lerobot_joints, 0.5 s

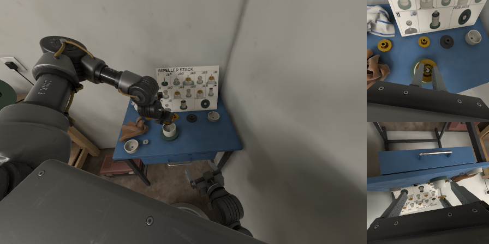R joints -24 0 -32 130 -5 -49 -13, 346 19 870, 67 57 -47, -65 76 0, 110. L joints 100 38 -118 127 -63 -39 -10, 526 245 949, 55 -3 -84, -5 -100 0, 21. Torso joints 765. Base. Head 18 50. Camera 124 24 1457, 61 20 -77, 31 -95 0
{"right_j1.pos": -24.3, "right_j2.pos": -0.5, "right_j3.pos": -32.1, "right_j4.pos": 130.1, "right_j5.pos": -5.0, "right_j6.pos": -48.9, "right_j7.pos": -12.6, "right_grip.pos": 100, "left_j1.pos": 99.8, "left_j2.pos": 38.2, "left_j3.pos": -117.5, "left_j4.pos": 126.7, "left_j5.pos": -62.7, "left_j6.pos": -39.1, "left_j7.pos": -9.5, "left_grip.pos": 19, "t1.pos": 765.1, "forward.pos": 0.0, "left.pos": 0.0, "turn_left.pos": 0.0, "pan.pos": 17.9, "tilt.pos": 50.1}

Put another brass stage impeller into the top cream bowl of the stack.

{"right_j1.pos": -24.3, "right_j2.pos": -0.5, "right_j3.pos": -32.1, "right_j4.pos": 130.1, "right_j5.pos": -5.0, "right_j6.pos": -48.9, "right_j7.pos": -12.6, "right_grip.pos": 100, "left_j1.pos": 97.8, "left_j2.pos": 38.3, "left_j3.pos": -117.7, "left_j4.pos": 125.9, "left_j5.pos": -61.4, "left_j6.pos": -40.8, "left_j7.pos": -11.1, "left_grip.pos": 14, "t1.pos": 765.2, "forward.pos": 0.1, "left.pos": 0.0, "turn_left.pos": 0.0, "pan.pos": 18.0, "tilt.pos": 50.0}
